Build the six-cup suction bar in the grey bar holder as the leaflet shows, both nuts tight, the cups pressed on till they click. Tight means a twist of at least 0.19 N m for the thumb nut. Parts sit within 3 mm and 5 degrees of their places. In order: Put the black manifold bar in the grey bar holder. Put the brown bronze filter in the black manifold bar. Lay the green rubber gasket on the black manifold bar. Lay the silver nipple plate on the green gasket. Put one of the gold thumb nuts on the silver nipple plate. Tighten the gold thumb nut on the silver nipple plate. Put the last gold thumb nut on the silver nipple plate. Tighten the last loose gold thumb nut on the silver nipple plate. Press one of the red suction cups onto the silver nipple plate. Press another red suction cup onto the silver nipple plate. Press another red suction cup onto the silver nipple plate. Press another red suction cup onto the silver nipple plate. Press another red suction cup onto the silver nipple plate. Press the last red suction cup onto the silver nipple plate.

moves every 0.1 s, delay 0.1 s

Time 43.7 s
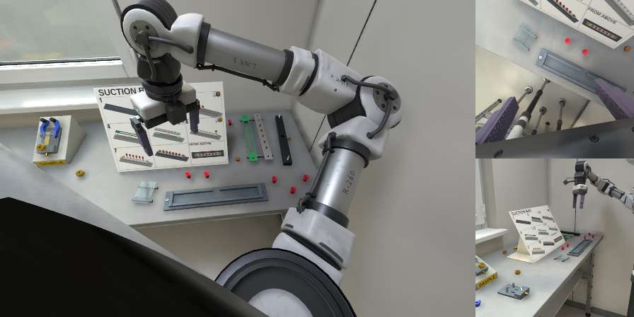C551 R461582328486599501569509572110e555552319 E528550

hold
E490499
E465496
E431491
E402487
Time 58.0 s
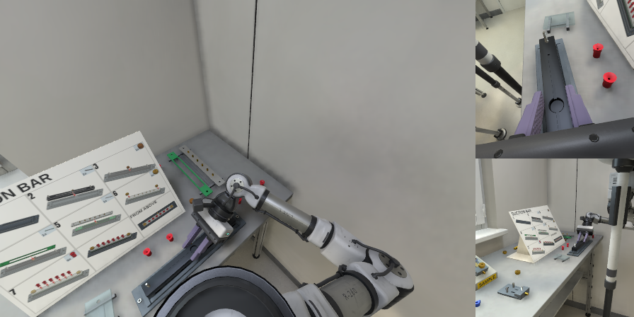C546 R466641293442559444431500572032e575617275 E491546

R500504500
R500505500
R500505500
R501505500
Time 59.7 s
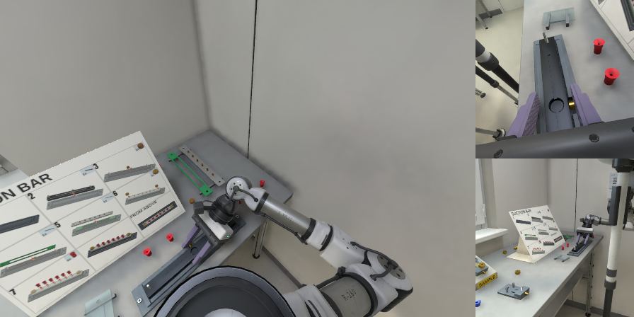C546 R466644293442558444431500572044e575619274 E491546

R500499500
R501492500
R501485502500500500490
R502480509500503500500
R503479517500506500500
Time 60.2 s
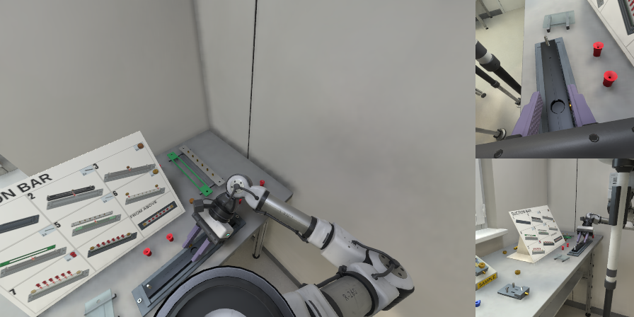C546 R467640293441559444431500572034e576616275 E491546

R506483529500511500500
R508489540500515499500
R509495546501518499500
R509498547501518499500
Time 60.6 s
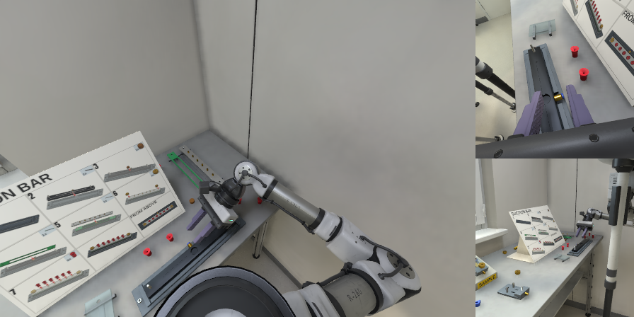C546 R469633307433559455445500583034e577613275 E491546

R510499547500518499500
R510500546500518499500
R510501542501517499500
R509500538501515499500
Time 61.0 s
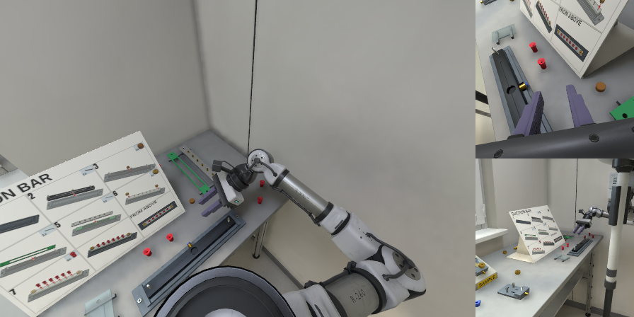C546 R473633327425560474468501595034e578612275 E491546

R508500532501512499500
R506500526501510500500
R504500520500508500500
R503500515500506500500
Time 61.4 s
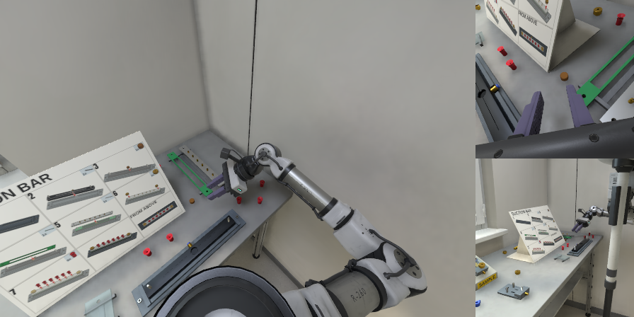C546 R476633339422561488485500599034e577611276 E491546

R502500508
hold
R500500500
hold
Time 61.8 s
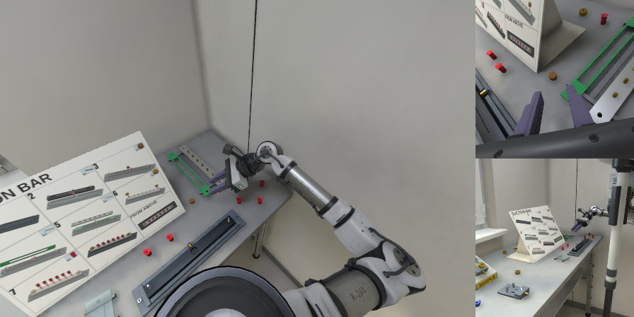C546 R476633343421561491488500599034e577611277 E491546

hold
B494504500
B484510500
B472517500
B462523500
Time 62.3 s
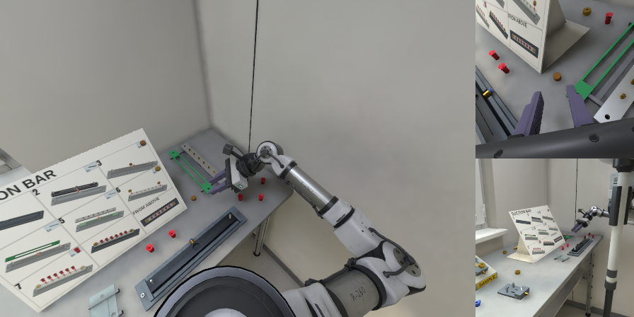C546 R476633342421561491488500599034e577611276 E491546

B454528500
B449532500
B446534500
B445534500
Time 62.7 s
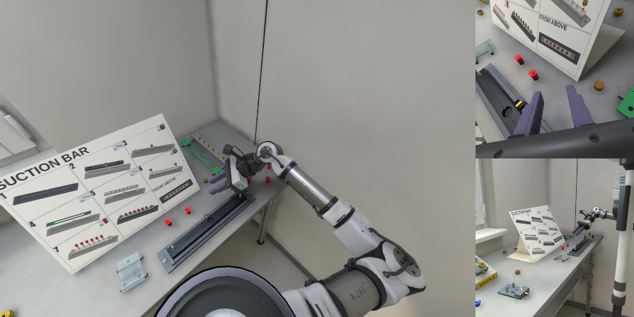C546 R476633342421561491488500599034e577611277 E491546

B448532500
B453529500
B461524500
B470518500
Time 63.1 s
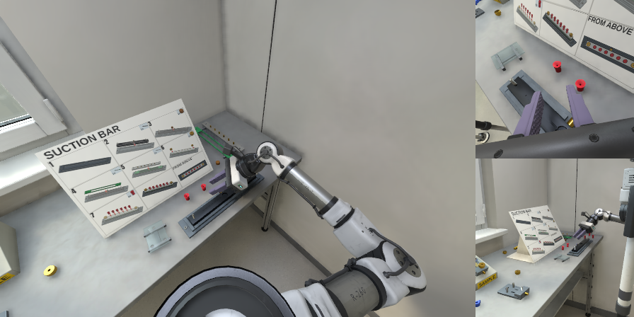C546 R476633343421561491488500599034e578611277 E491546

B481511500
B492505500
hold
hold
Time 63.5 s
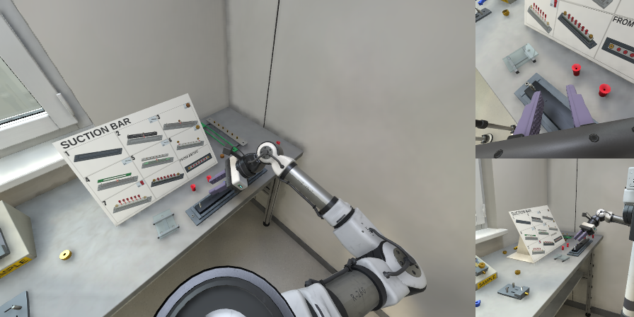C546 R476633342421561491488500599034e577611276 E491546

hold
hold
hold
hold
R503500512500504500500
